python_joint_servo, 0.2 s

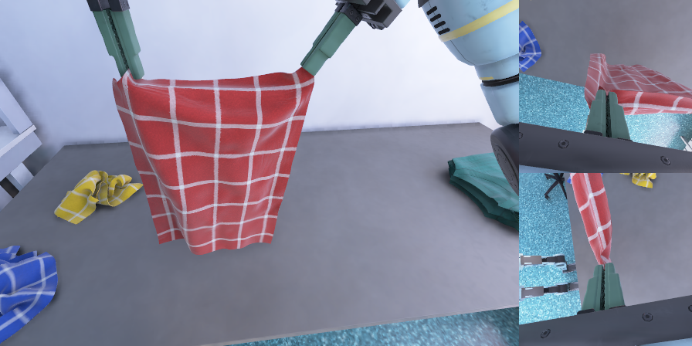R joints 122 22 -39 75 100 -112 -30, 545 -113 1194, -2 56 -83, 100 3 0, 2. L joints 149 18 -84 65 110 -115 54, 541 129 1194, 0 1 -100, 2 -100 -1, 2. Torso joints 372. Base. Head -6 40. Camera 211 -7 1283, 76 -7 -65, -10 -100 0
right.servo_j([2.122, 0.387, -0.688, 1.304, 1.746, -1.951, -0.520])
right.gripper.move(0.002)
left.servo_j([2.599, 0.320, -1.467, 1.138, 1.922, -2.004, 0.938])
left.gripper.move(0.002)
torso.move(0.372)
base.move(0.000, 0.000, 0.000)
head.move(-0.097, 0.702)

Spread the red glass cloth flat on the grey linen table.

right.servo_j([2.123, 0.386, -0.689, 1.303, 1.746, -1.952, -0.520])
right.gripper.move(0.004)
left.servo_j([2.599, 0.321, -1.466, 1.139, 1.922, -2.004, 0.937])
left.gripper.move(0.001)
